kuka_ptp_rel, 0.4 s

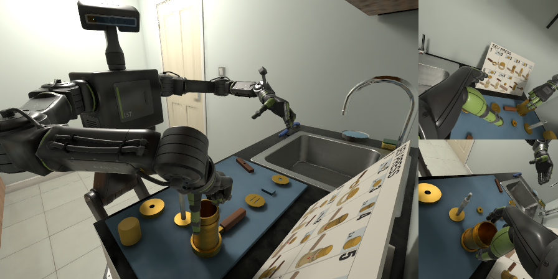R joints 85 38 -84 60 122 -84 -81, 551 -207 110, 0 1 -100, -19 98 1, 78, tips 15 0 125, 23 93 126, 6 93 125, -10 40 66, -21 39 59. L joints 78 58 -76 87 -50 35 -157, 583 169 234, -7 -90 -43, -100 7 0, 96, tips 15 12 123, 21 -106 124, 4 -106 125, -13 -107 122, -28 -104 102. Torso joints 477. Base. Camera 743 -488 420, -49 79 -37, 85 52 -3

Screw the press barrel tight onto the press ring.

R: PTP_REL {A1 0.09, A2 -0.59, A3 -0.03, A4 -0.95, A5 0.17, A6 -0.81, A7 -0.44}
R: GRIP(78.5)
L: PTP_REL {A1 -0.05, A2 -0.01, A3 0.04, A4 -0.09, A5 0.08, A6 0.05, A7 -0.11}
